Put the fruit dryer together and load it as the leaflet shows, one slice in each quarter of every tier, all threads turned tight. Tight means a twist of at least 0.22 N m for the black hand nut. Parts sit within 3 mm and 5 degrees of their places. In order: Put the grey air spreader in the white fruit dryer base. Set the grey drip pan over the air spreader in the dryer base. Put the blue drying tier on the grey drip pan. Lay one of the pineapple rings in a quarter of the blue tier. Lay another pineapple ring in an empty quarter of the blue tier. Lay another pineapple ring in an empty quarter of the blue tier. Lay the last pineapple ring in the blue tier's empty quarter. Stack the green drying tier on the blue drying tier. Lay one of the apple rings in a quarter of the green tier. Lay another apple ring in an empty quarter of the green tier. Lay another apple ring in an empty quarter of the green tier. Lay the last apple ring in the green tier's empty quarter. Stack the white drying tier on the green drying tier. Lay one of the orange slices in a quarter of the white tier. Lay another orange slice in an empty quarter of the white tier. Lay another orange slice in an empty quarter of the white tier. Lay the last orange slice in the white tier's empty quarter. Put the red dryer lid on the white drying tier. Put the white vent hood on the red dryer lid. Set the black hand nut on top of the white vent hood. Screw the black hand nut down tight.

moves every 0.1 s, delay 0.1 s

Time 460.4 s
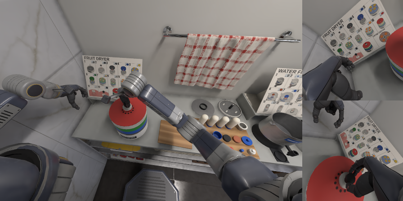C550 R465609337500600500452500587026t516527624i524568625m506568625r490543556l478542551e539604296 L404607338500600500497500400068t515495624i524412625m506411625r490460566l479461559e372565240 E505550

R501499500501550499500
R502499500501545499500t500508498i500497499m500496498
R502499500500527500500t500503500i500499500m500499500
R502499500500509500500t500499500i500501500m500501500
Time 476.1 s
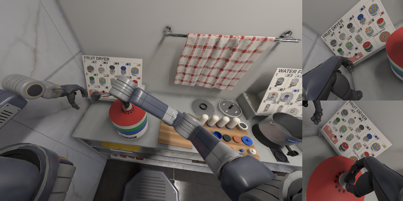C550 R465609337500600500495500600027t516526625i523567625m506567625r490542556l478542551e533599298 L404607338500600500497500400068t515495624i524412625m506411625r490460566l479461559e372565240 E505550

R502499500500538500500t500506498i500498499m500498499
R502499500500518500500t500501500i500501500m500501500l500499501
Rt500499500i500502500m500502500
R502499499t501498500i500504500m500503500
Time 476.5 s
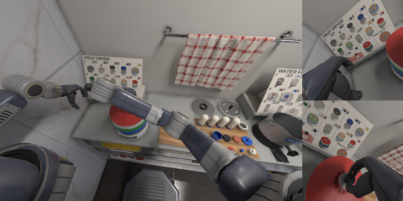C550 R465609337500600500530500595029t515524625i524568625m506568625r490542556l478541551e525595297 L405607338500600500497500400068t515495624i524412625m506411625r490460566l479461559e373565240 E505550

Rt500498500i500504500m500504500
Rt500496499i500504500m500505500r500499502l501500502
Ri500503500r500499504
Rt499498500r500497505l501499505
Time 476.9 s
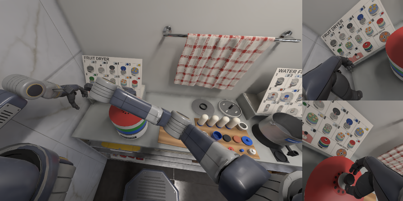C550 R465609337500600500530500595037t516520624i524572625m507573625r490542557l478541553e525595297 L404607338500600500497500400068t515495624i524412625m506411625r490460566l479461559e372565240 E505550

R501499498500489500500t499500500r500499506l500499503
R501500499500469500500l500500503
R502500499500455500500r500501503l500500502
R502499499500451501500r500500502e538511504
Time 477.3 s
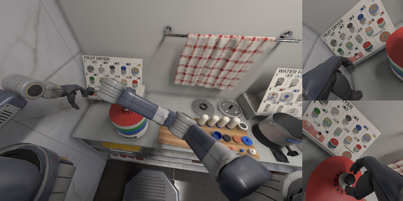C550 R465610337501600500499500600040t515519624i524574625m506574625r490540564l478540557e530597298 L405607338500600500497500400068t515495624i524412625m506411625r490460566l479461559e373565240 E505550

R501499498500450501500r500500502l500500501
R501500498500450500500l500500501
R501500499500450501500
R501499499500450501500
